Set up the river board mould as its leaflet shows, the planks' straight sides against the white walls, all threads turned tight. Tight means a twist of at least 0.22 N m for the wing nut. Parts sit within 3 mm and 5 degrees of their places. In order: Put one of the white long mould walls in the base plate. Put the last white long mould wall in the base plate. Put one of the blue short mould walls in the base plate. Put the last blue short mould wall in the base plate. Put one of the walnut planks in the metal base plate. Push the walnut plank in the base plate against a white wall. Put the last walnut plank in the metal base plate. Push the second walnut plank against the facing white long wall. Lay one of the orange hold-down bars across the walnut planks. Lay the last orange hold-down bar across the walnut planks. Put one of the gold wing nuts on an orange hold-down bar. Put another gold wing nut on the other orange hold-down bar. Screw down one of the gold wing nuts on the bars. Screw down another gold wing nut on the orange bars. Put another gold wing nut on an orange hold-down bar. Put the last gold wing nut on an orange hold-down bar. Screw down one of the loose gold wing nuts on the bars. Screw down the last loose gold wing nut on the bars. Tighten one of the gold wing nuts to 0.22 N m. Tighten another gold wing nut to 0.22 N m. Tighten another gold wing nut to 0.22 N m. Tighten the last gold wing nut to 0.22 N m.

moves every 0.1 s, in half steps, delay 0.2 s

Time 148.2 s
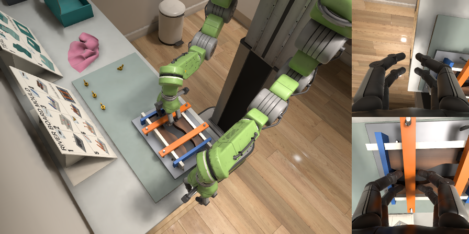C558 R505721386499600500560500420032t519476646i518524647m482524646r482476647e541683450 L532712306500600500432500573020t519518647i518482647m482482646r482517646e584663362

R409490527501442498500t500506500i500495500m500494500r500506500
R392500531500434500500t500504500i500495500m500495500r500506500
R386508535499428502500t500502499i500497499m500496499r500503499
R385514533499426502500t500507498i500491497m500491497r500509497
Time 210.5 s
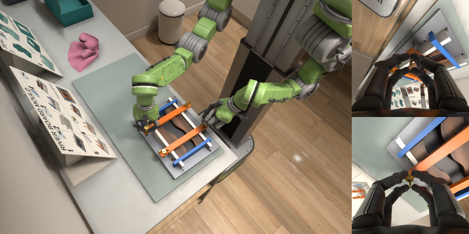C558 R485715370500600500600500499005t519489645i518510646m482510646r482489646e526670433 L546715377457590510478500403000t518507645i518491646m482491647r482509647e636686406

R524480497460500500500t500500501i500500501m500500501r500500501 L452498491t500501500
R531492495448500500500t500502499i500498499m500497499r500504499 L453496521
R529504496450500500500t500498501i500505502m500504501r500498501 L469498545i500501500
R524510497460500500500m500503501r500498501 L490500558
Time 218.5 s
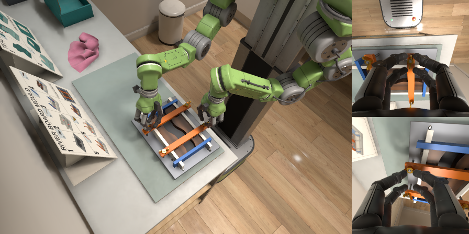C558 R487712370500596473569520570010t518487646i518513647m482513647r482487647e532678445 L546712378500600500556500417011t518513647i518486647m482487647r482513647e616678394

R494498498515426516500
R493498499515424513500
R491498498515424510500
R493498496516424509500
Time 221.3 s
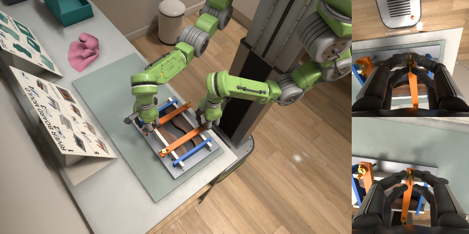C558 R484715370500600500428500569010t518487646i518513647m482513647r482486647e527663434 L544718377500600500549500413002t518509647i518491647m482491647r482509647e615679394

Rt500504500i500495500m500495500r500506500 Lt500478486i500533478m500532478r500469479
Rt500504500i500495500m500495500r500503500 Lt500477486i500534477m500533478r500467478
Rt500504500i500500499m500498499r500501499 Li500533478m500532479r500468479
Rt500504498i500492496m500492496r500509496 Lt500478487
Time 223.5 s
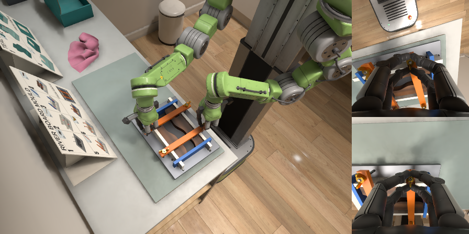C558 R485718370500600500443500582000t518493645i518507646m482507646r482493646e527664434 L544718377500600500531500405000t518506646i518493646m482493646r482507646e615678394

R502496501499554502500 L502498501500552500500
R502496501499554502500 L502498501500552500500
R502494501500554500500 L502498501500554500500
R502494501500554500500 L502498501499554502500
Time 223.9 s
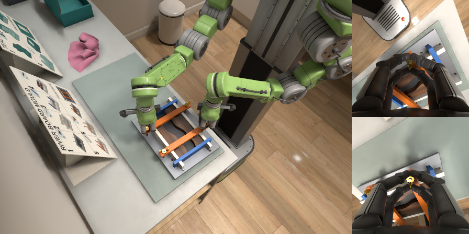C558 R485718370500600500479500598000t518493645i518507646m482507646r482493646e527666434 L544718377500600500493500400000t518506646i518493646m482493646r482507646e616676394

R502496501500556500500 L502498501499554502500
R502494501500556500500 L502498501500554500500
R502494501500554500500 L502498501500552500500
R502496501500554500500i500469480r500533478 L502498501499552502500
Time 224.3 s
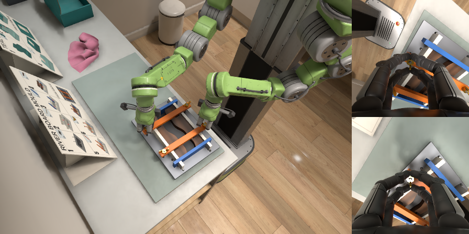C558 R485718370500600500519500598000t518493646i518506646m482507646r482493646e527668434 L544718377500600500455500411000t518506646i518493646m482493646r482507646e617674394

R502496501500554500500 L502498501499554502500
R502494501500556500500 L502498501500554500500
R502494501500556500500 L502498501500554500500e497498500
R502494501500554500500 L502498501500552500500
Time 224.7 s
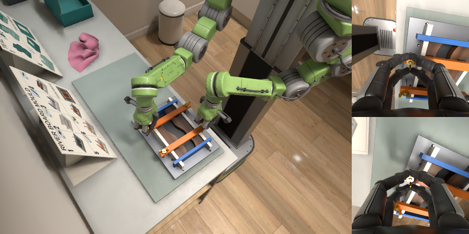C558 R485718370500600500551500586000t518492646i518506646m482507646r482493646e527670433 L544718377500600500428500431000t518506646i518493646m482493646r482507646e617672394

R502494501500556500500 L502498501500554500500
R502496501502556501500i500471481r500532479e497500497 L502498501500554500500e498502499
R502494501502556501500 L502498501499554502500
R500494503500556500500 L502498501499554502500
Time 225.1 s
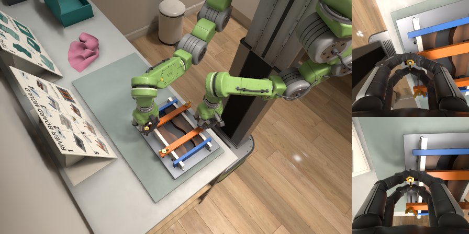C558 R485718370500600500583500556000t518492646i518505645m482508646r482494646e526672433 L544718377501600500405501468000t518506646i518493646m482493646r482507646e617671394

R500496503500554500500 L502498501500550500500
R502496501500542500500t501524486i500473483r500529481 L502498501500538500500
R502498501500500500500 L502498501500500500500
hold
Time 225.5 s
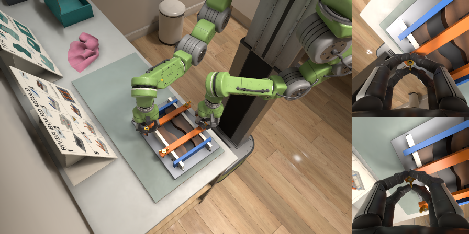C558 R484718370500600500597500525000t517491646i518504645m482509647r482496646e526673433 L544718377500600500400500501000t518506645i518493646m482494646r482507646e617670394

hold
Rt501524486i500471481m500464476r500530480
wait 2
Ri500471482m500465477 L502498501500512500500
Re498498499 L502498501500534500500e498510499
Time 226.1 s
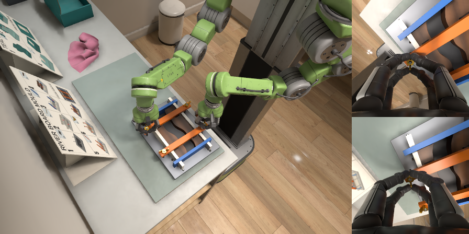C558 R485718370500600500597500526000t518492646i518505646m482508646r482495646e526673433 L544718377500600500400500501000t518507646i518493646m482493646r482507646e617670394

L502498501499550502500
Re498498499 L502498501499556502500e498510499
L502498501500556500500
L502498501500556500500
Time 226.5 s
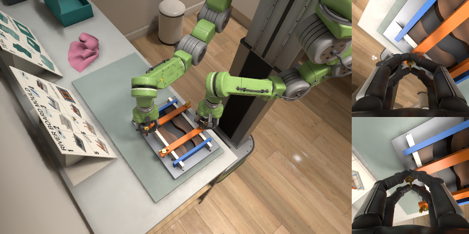C558 R485718370500600500597500526000t518492646i518505646m482508646r482495646e526673433 L544718377500600500402500521000t518506645i518493646m482494646r482508646e617671394

L500498500500556500500
L502498501500556500500
L502498501500548500500t500481488m500529481
L500498503500534500500
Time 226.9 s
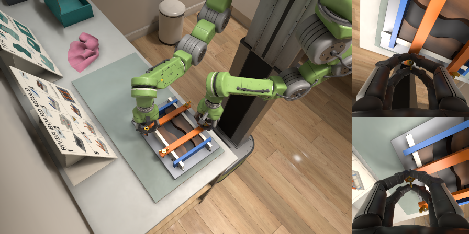C558 R485718370500600500597500526000t518492646i518505646m482508646r482495646e526672433 L544718377500600500418500557000t518505645i518492646m482495645r482509646e618671394

R502498501500500500500 L502498501500486500500
hold
Li500535477r500465478
hold
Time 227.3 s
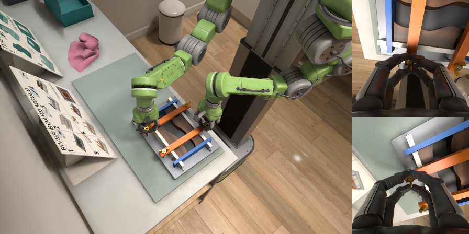C558 R485718370500600500597500526000t518492646i518505646m482508646r482495646e526672433 L544718377500600500428500570000t519505645i518492646m482495645r482509646e618670394

hold
R500498503500510500500 L500498503499514502500
R500496503500518500500 L499498502499526502500e497508500
L499498502500522500500i500534478r500467479
R502496501499508502500i500473483r500528482
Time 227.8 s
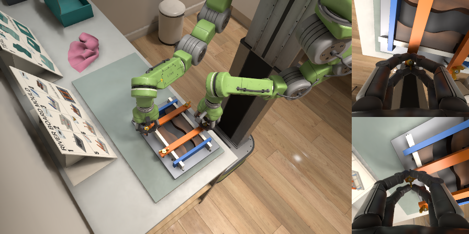C558 R485718370500600500597500524000t518491646i518505646m482509646r482495646e526672433 L544718377500600500427500568000t519506645i518492646m482495646r482508646e618670395

hold
hold
R500498503500502500500 L499498502499512502500
L499498502499520502500
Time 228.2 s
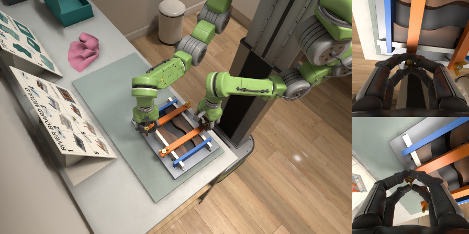C558 R485718370500600500598500518000t518491646i518504646m482509647r482496646e526673433 L544718377500600500433500574000t519505645i518491646m482496645r482509646e617671394

L499498502500518500500
Lt500482490i500535477m500527482r500465478
hold
hold
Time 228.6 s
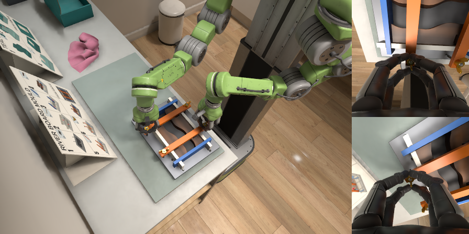C558 R485718370500600500598500519000t518491646i518504646m482509647r482496646e526673433 L544718377500600500439500579000t519505645i518491646m482496645r482510646e617671394

Rm500463476 L500500503500500500500
hold
hold
hold
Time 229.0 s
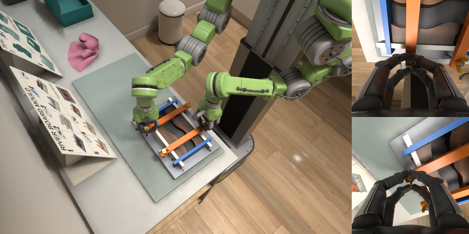C558 R485718370500600500598500519000t518491646i518504646m482509647r482496646e526673433 L544718377500600500438500579000t519505645i518491646m482496645r482510646e617670394

R500496503500496500500t500516492i500483491m500476487r500518490 L500498503499498502500t500489494i500523488m500517490r500477488
R500496503500490500500t500503499i500497499m500495499r500503499e498496499 L499496502499488502500t500498499i500504499m500503499r500496499e497516500
R500496503500488500500t500499500i500501500m500501500r500499500 L499496502500484500500t500501500i500499500m500499500r500501500
R500496503500488500500t500498500m500502500 L499496502500484500500t500501500i500499500r500502500
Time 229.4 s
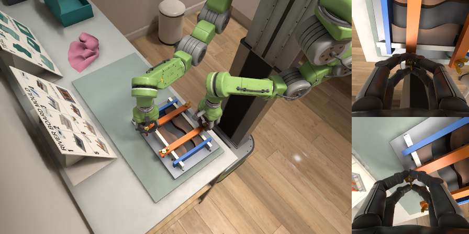C558 R485718370500600500598500522000t518491646i518505646m482509647r482495646e526673433 L544718377500600500436500577000t519505645i518491647m482496645r482510646e617671394

R500496503500490500500t500498500i500501499m500502500r500499499 L500496500500488500500t500501499i500498500m500500499r500502500
R502494501t500497500i500501499m500503500r500499499 L502494501500492500500t500501499i500498500m500500499r500503500
R502480504500496500500t500496500i500506499m500504500r500493499 L502480501t500505500i500495500m500494499r500504500e494504498
R503466508500494500500t500499500m500502500r500494500 L501468498500494500500t500504500i500498500m500495499r500501500e488502498
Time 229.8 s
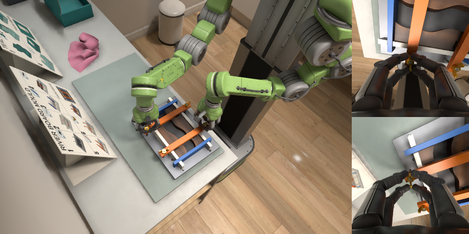C558 R484718370500600500596500529003t518489646i518508647m482511647r482492647e526673433 L544718377500600500429500571003t519508646i518489647m482492647r482511646e617673394

R508468525500478500500i500504500r500496500 L496470486500478500500m500496500
R512480544500460500500 L493480471500460500500t500501501
R517492560500446500500 L490490460500448500500
R521494565500438500500i500500501 L486494454500440500500m500500501
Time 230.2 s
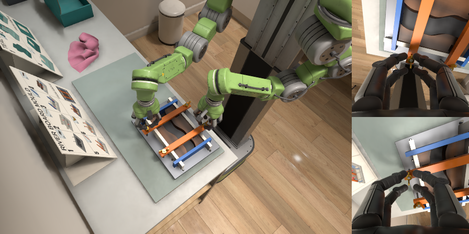C558 R485712373500600500592500540010t518487646i518513646m482514647r482486646e527670434 L543712375500600500421500562010t519513646i518486647m482487646r482513647e615673394

R526498565501434498500 L485496453498436499500
R530500560501434498500t501500500 L485498453497434500500
R535500554501432498500 L484500454499434502500
R541500548502432501500e519496527 L481498458499434502500e469496484
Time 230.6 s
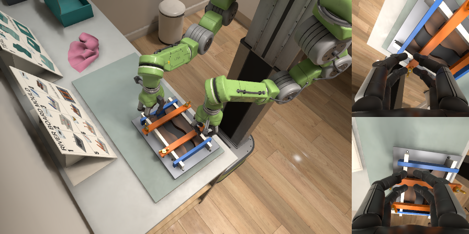C558 R489711385500600499570501571011t518487646i518513647m482514647r482487646e533669445 L541711366500600500404500528010t519513647i518486647m482487646r482513647e609673392

R546500542502432501500e517506520 L477498462498434499500e467490483
R552502534500432500500e534508540 L475498465498434499500e466496481
R558502528500432500500e534502540 L472500468499434502500
R563500522501434498500e531504534 L471498473499434502500e470492482
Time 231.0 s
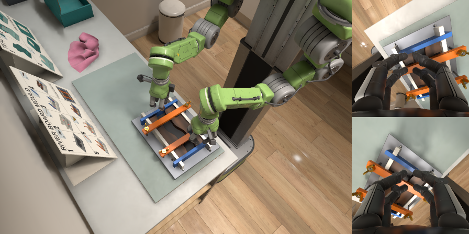C558 R497711394500600500528500596010t519487646i518513647m482514647r482487646e540670455 L536711357501600500402501480010t519513647i518486647m482487647r482513647e602673388

R566500515501434498500e527506531 L467498477499434502500e469484484
R569500509501436498500e523506528 L462496480499434502500e467484483
R567502505501440498500 L460500485499434502500e462496480
R562502501501446498500 L458498488499434502500e460496482
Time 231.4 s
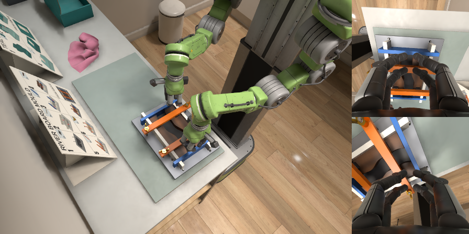C558 R511711399500600500474500597010t519487646i518513647m482514647r482487646e547671463 L529711350501600500426501433010t519513647i518486647m482487647r482513647e595672384

R548504499500458500500e510506513 L455498491499434502500e459492483
R533506502498472499500e505512507 L453498494499434502500e478492492
R517504501500486497500 L450498497499434502500
R507500501 L449496498500436500500
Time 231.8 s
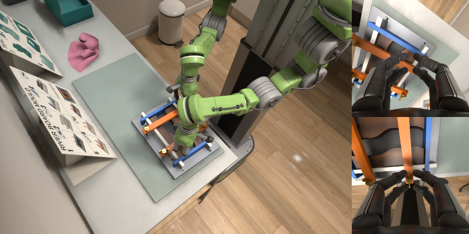C558 R522712399499600500443500582010t519487646i518513647m482514647r482487646e550672467 L520712347501600500465500406010t519513647i518486647m482487647r482513647e586670380

L453500499500440500500
R502500501500500500500 L459502502499446502500
L469502502500460503500
L480502502500474503500
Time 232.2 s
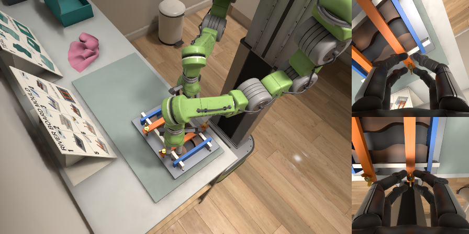C558 R524713399500600500439500580010t519487646i518513647m482514647r482487646e550673468 L510712347502600500505500400010t519513647i518486647m482487647r482513647e577669377

L492502501499486502500
hold
hold
hold
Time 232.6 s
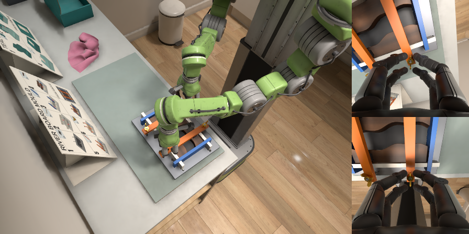C558 R524713399500600500439500580010t519487646i518513647m482514647r482487646e551673468 L505713347501600500527500404010t519513647i518486647m482487647r482513647e573670376

hold
hold
L502498501
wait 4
R503500500 L503500500
R503502500
hold
hold
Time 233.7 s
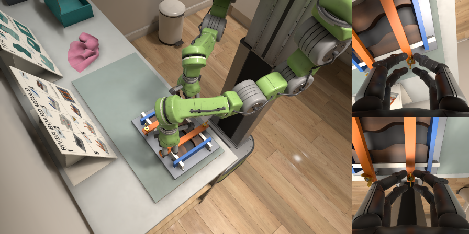C558 R524713399500600500439500580010t519487646i518513647m482514647r482487646e551673468 L505713347501600500527500404010t519513647i518486647m482487647r482513647e573670376

hold
R509504508 L493506499
R515512513 L485514495502498501500
R512522510 L488522498
R506526502t500502501i500497500m500496500r500502501 L497526500t500497500i500503500m500503500r500497500
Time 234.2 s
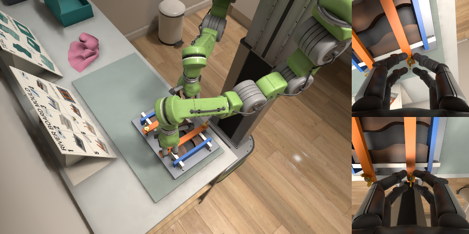C558 R524713399500600500439500580010t519487646i518513647m482514647r482487646e551674468 L505713347501600500527500404010t519513647i518486647m482487647r482513647e572670376

R503518500t500504501i500495500m500494500r500504501 L502518501499500502500t500495500i500506500m500505500r500495500
R503508503t500505500i500494500r500504500 Lt500495500m500505500r500495500
Rt500506500i500494500m500494500r500506500 Lt500495500i500506500m500505500r500495500
Rt500506499i500499499m500499499r500506499 Lt500499500i500501500m500501500r500495500
